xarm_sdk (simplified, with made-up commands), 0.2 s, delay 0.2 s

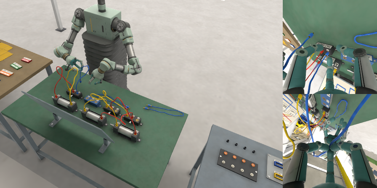R 466 80 219, 8 94 -34, -100 9 0, 4, tips 0 -11 132, 9 5 133, -6 5 132. L 462 164 122, 21 -51 -83, -36 75 -55, 41, tips 0 28 146, 24 -14 146, -24 -14 146. Base. Camera 1391 1015 1234, -64 -28 -71, -45 89 6
right.set_servo_cartesian([466.2, 79.7, 219.2, 179.2, 69.9, -95.6])
right.set_gripper_position(22)
right.move_thumb(0.0, -10.7, 132.4)
right.move_index(9.1, 5.1, 132.5)
right.move_middle(-6.4, 5.5, 131.6)
left.set_servo_cartesian([462.4, 164.3, 121.8, -146.5, -1.6, -155.6])
left.set_gripper_position(243)
left.move_thumb(0.0, 28.3, 146.3)
left.move_index(24.5, -14.4, 146.3)
left.move_middle(-24.2, -14.4, 146.2)
base.move(0.0, 0.0, 0.0)

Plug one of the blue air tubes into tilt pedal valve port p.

right.set_servo_cartesian([466.4, 79.6, 189.9, 179.7, 69.9, -95.1])
right.set_gripper_position(0)
right.move_thumb(0.0, -6.6, 129.7)
right.move_index(3.7, 2.4, 128.7)
right.move_middle(-3.5, 2.2, 128.7)
left.set_servo_cartesian([417.6, 153.8, 113.1, -141.8, 0.0, -160.0])
left.move_thumb(0.0, 28.3, 146.4)
left.move_index(24.7, -14.6, 146.4)
left.move_middle(-24.3, -14.4, 146.2)
base.move(0.0, -0.1, 0.0)
